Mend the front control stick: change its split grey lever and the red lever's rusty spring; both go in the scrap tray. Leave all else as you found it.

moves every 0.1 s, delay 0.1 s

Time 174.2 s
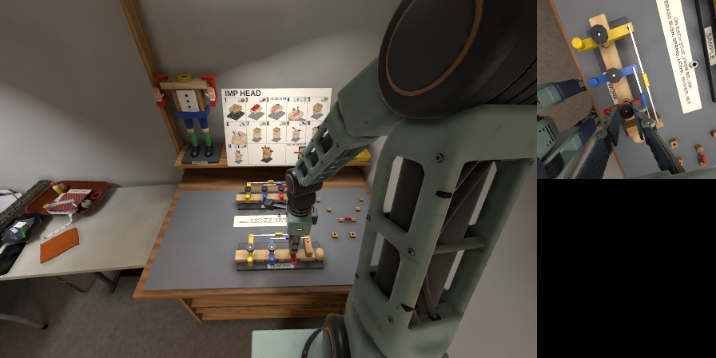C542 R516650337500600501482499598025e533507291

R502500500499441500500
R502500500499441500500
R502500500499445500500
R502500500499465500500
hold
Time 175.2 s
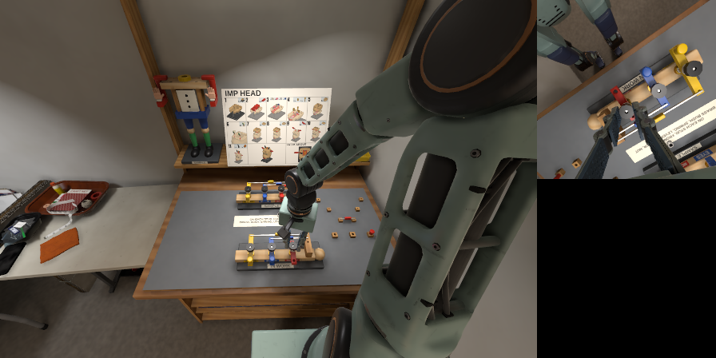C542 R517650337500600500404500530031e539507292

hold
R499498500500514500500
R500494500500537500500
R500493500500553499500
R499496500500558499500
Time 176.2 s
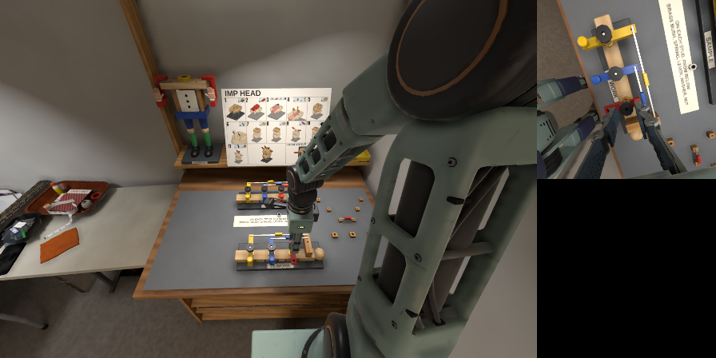C542 R517648337500600500521500598033e530506289

R499500501500559500500
R500500500500559500500
R500500500500558500500
R500500500500558500500
R500500500500558499500
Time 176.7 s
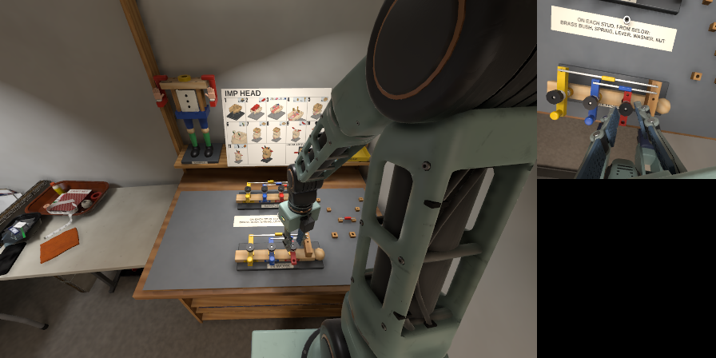C542 R517648337500600500597500523033e526505288

R500500500500558499500
R500500500500560500500
R500500499500560500500
R500500500500559500500
R500500500500559500500
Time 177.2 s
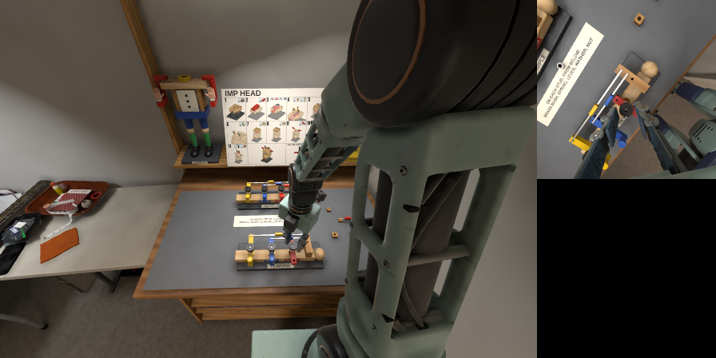C542 R517648337500600500564500424033e522505287

R500500500500560499500
R499501500500560499500
R499503500500559500500
R500505500500559500500
R500505500500559500500
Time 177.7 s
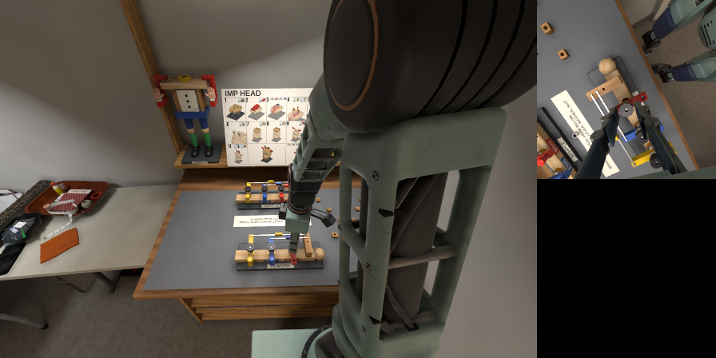C542 R517648337500600500459500409033e517506288

R500504500500545499467
R500502500500521499500
R500501500500505500500
hold
hold
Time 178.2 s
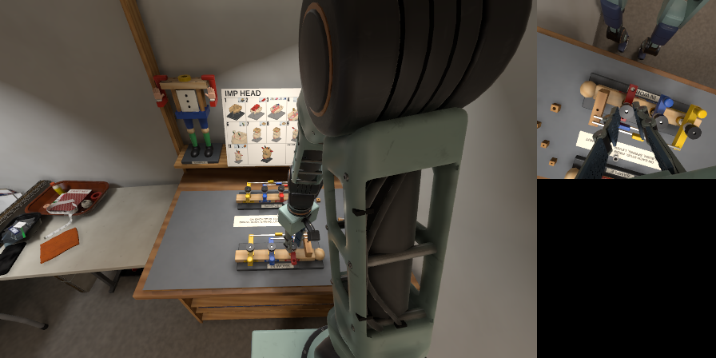C542 R517650337500600500418500442026e514507288

hold
R500500500500486500500
R500500500500463500500
R500500500500447500500
R500500500500442501500
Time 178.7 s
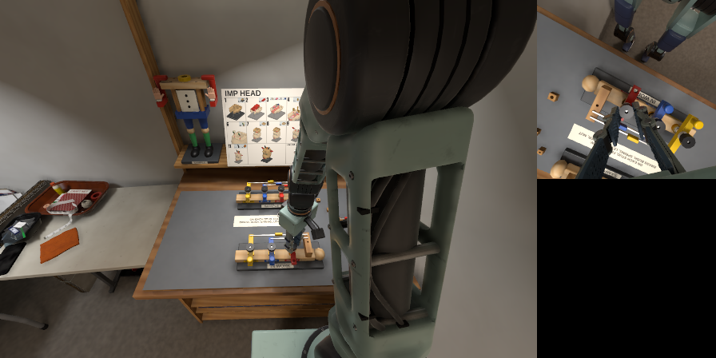C542 R517650337500600500445500417026e517507289

R501500500500441501500
R501500500500440501500
R500500500500442500500
R500500500500441500500
R501500500500441500500
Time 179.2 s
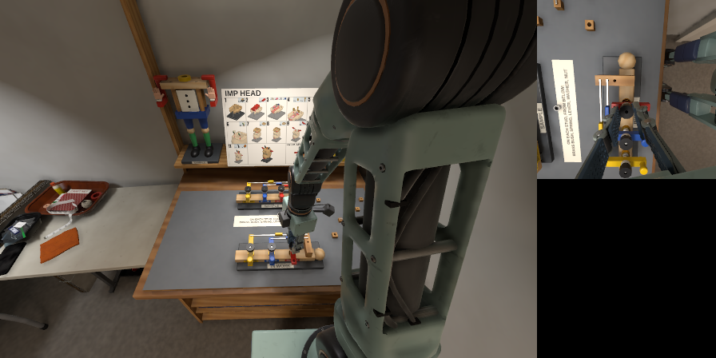C542 R517650337500600500551500414026e522506289

R501500499500442501500
R501500499500441501500
R501500499500440500500
R501500499499441500500
R501500499499441500500
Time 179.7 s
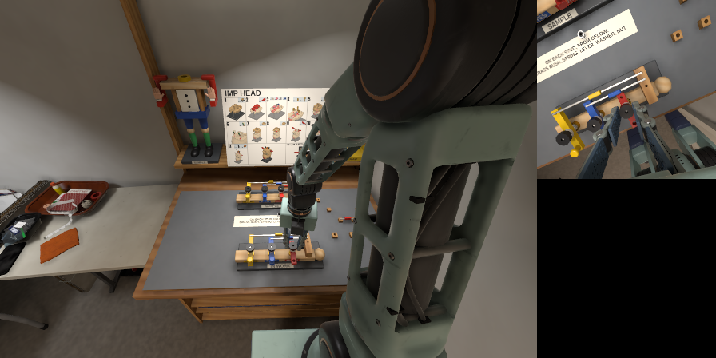C542 R517650337500600501600500508026e527506290

R501500499500441500500
R501500499500441501500
R502500500499442500500
R502500500499441500500
R501500500500441500500
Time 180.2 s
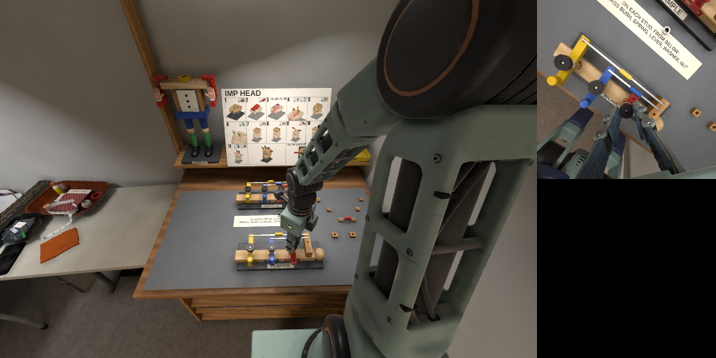C542 R517650337500600500537500593025e532507291

R501500500500442500500
R501500500500440500500
R501500499500441500500
R501500499499441500500
R501500499499441500500
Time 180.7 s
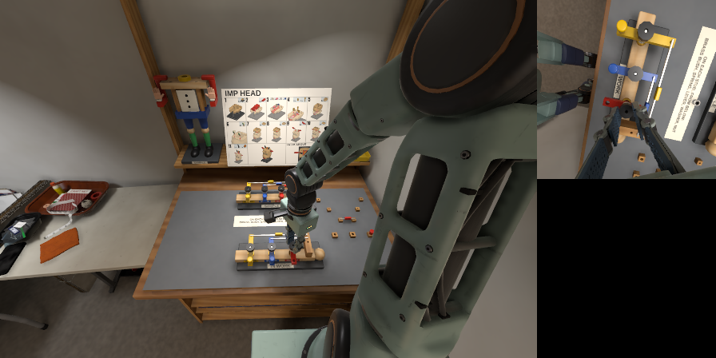C542 R516650337500600501432500574025e538507292

R502500499499455500510
R502500499499478500508
hold
hold
R499498500500513500500
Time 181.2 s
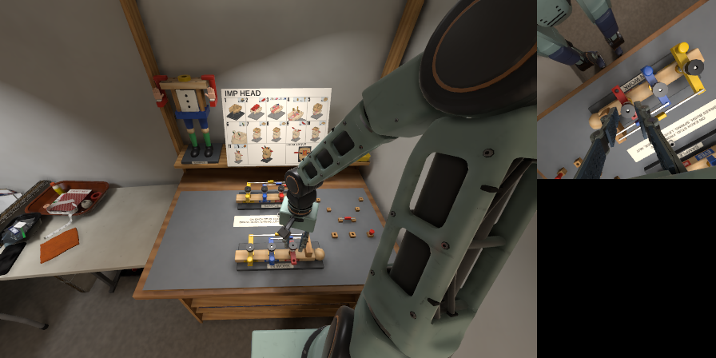C542 R517650337500600500405500530033e541508293

R499494500500537500500
R499493500501554500500
R500496500501558499500
R500499500500558499500
R500500501500559500500
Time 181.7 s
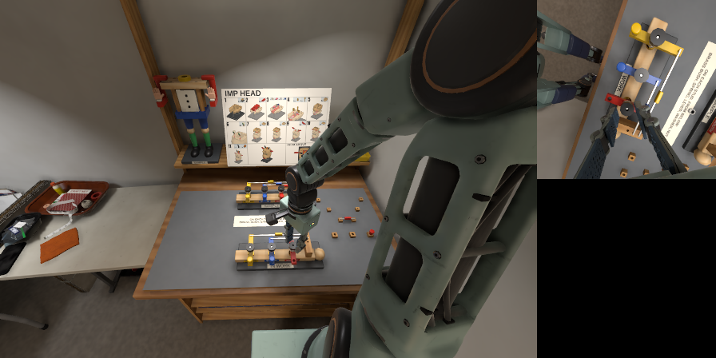C542 R517647337500600500456500590033e535506289

R500500500500559500500
R500500499500559500500
R500500500500559500500
R500500500500559499500
R500500501500559499500
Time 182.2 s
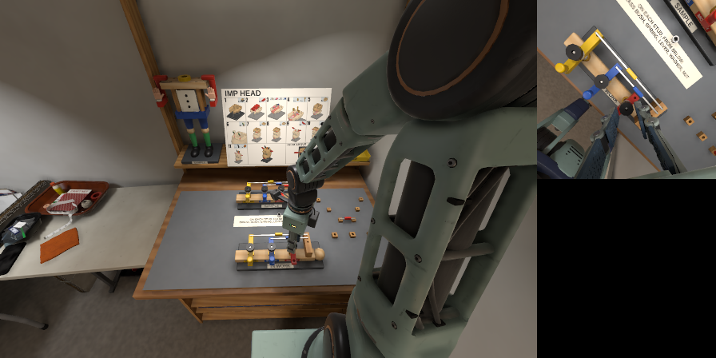C542 R517648337500600500562500579033e530505288

R499500500500558500500
R500500500500560500500
R500500500500558500500
R500500500500559499500
R500500500500559499500
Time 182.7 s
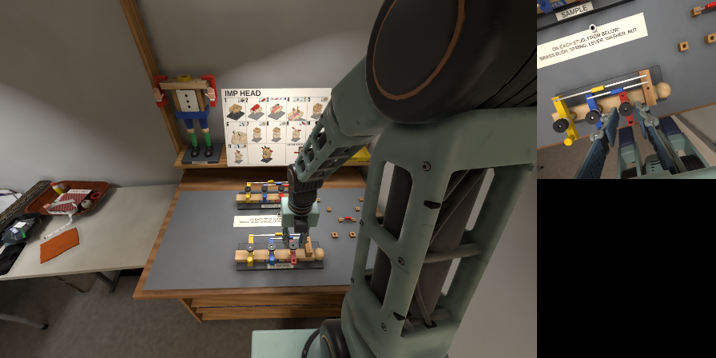C542 R517647337500600500598500479033e526505288

R500500500500559500500
R500500500500559500500
R500500500500559500500
R500500500500559499500
R500501500500559499500
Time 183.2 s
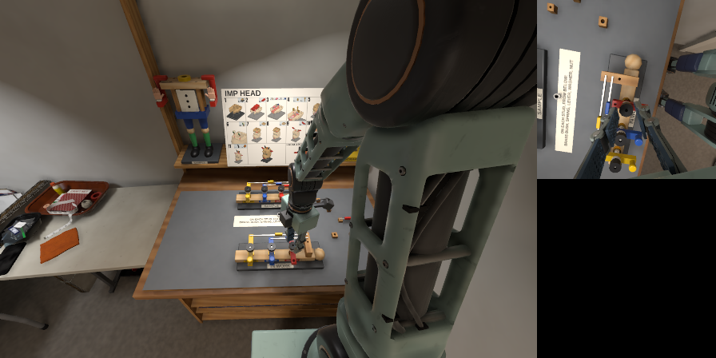C542 R517647337500600500524500403033e522505287

R499503500500558500500
R500504500500558500500
R500505500500559499500
R500505500500545499500
R500503500500521500500
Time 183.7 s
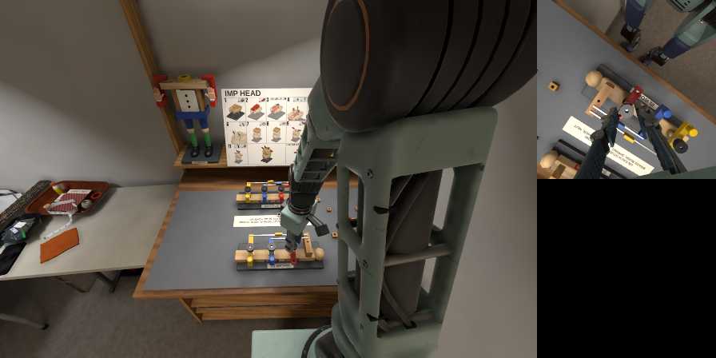C542 R517649337500600500425500434033e516507288

hold
hold
R500499500500500500500
hold
R500500500
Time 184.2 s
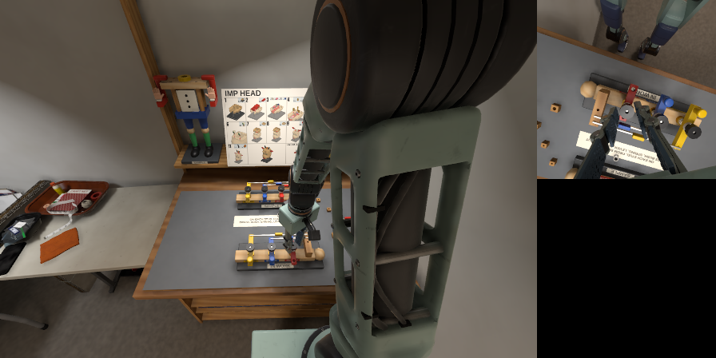C542 R517650337500600500418500442033e516507288

R499500500500500500467
hold
R500500500
hold
hold
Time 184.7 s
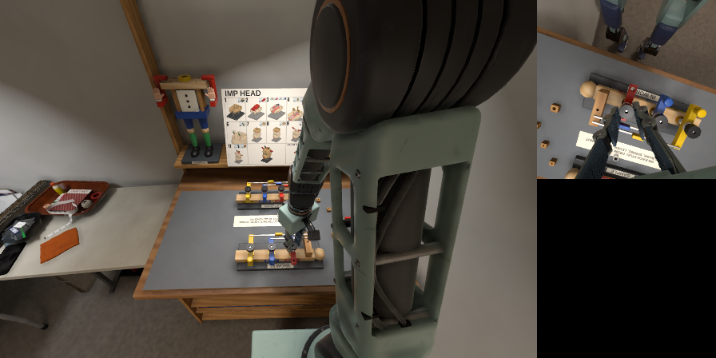C542 R517650337500600500418500442026e516507289

hold
R500500500500486500500
R501500500500463500500
R501500500500447500500
R501500500500443500500
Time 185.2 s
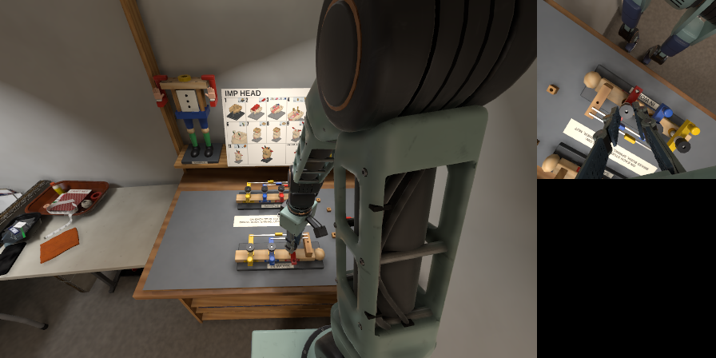C542 R517650337500600500454500411026e518506289

R501500500500443501500
R501500500500442501500
R501500500500442500500
R501500500500442500500
R501500500500443501500
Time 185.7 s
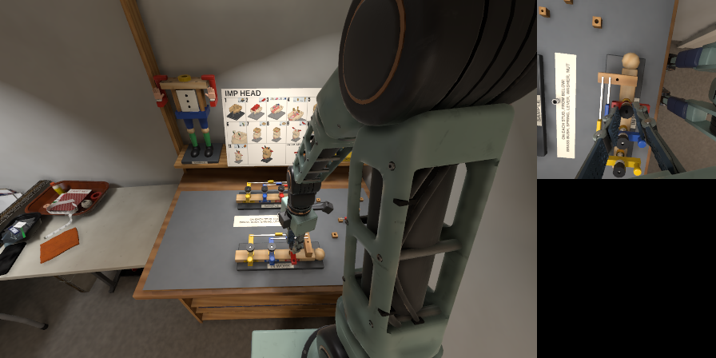C542 R517650337500600500557500418026e523506290

R501500500500442501500
R501500499500441501500
R501500499500442501500
R501500499500442501500
R501500499500442501500
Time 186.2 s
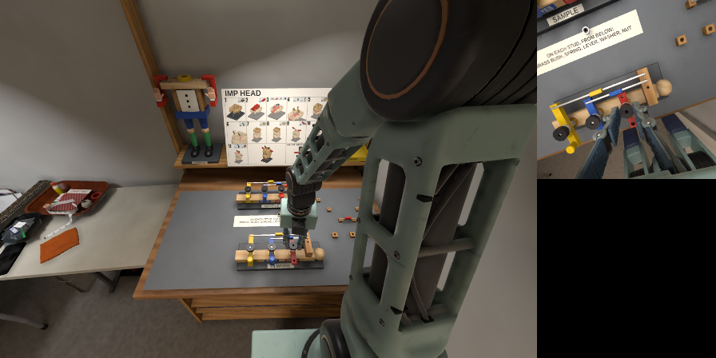C542 R517650337500600500599500514026e528506290

R501500500499441501500
R502500500499443500500
R502500500499442500500
R502500500499442501500e515501503
R502500499499441501500
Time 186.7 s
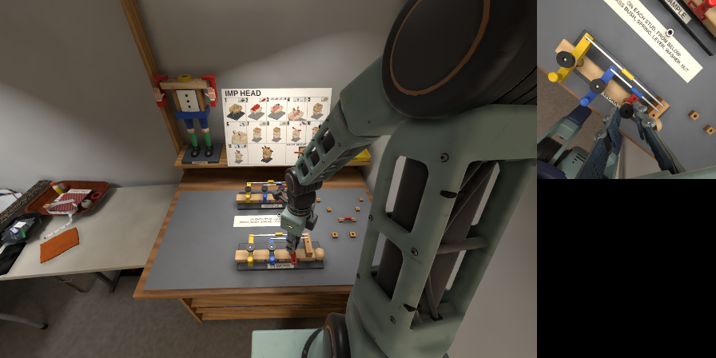C542 R517650337500600500532500595026e534507291

R502500499499442500500
R502500500500443500500
R501500500500443500500
R501500499500442500500
R501500500500442500500
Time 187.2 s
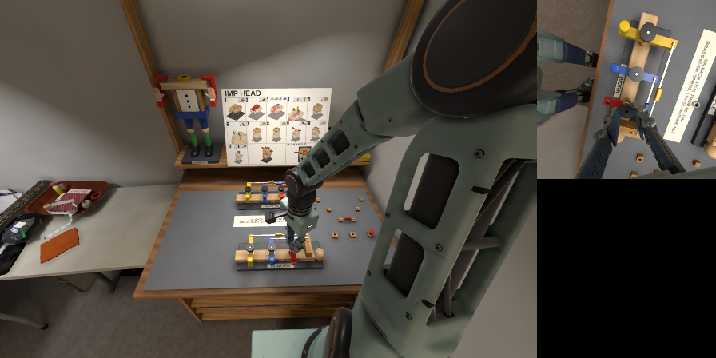C542 R516649337500600500430500571026e541508292

R501499500500456500500
R501498500500479500500
R501498499
hold
R501499500
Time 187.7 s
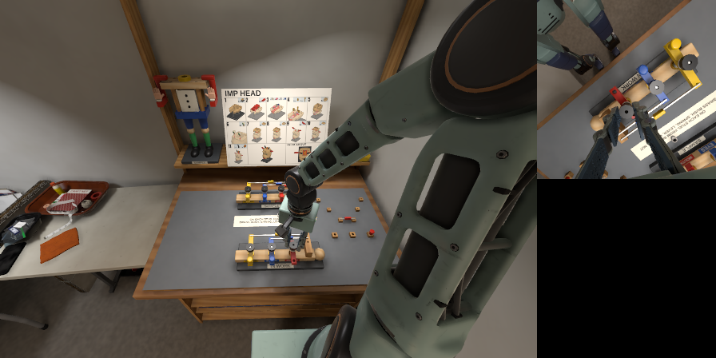C542 R517649337500600501407500538026e544508292

hold
hold
R501492500
R502485501499505500500
R504485506500521500500
R506489513500538500500
